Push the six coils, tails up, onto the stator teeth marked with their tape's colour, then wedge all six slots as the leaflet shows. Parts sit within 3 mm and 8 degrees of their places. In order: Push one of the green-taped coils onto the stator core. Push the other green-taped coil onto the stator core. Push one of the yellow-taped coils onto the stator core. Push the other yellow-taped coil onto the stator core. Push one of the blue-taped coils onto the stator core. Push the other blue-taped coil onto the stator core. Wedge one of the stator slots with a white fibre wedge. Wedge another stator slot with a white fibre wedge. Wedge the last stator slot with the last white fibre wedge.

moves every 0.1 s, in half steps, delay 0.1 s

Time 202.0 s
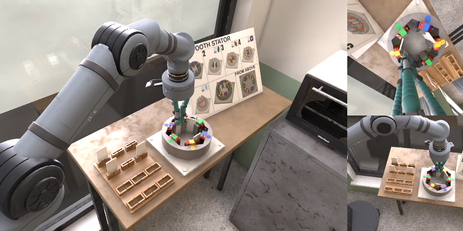C542 R512655415509599508565500424008e474561364

hold
R500496500
R500492500
R499480496500500500509
R492458492
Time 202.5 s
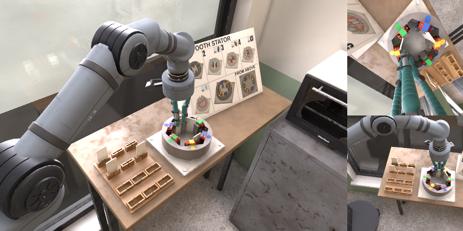C542 R512655415509599508565500424018e474561364

R479440482499500502500
R459434464497500505500
R445444447495500505500
R430464436493500506500
R422486430491498506500
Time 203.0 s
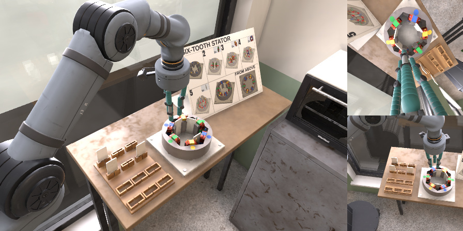C542 R504641408507600507565501424028e468547357

R420504428492498508500
R424522431492500508500
R435540441492500508500
R453546458
R472536476
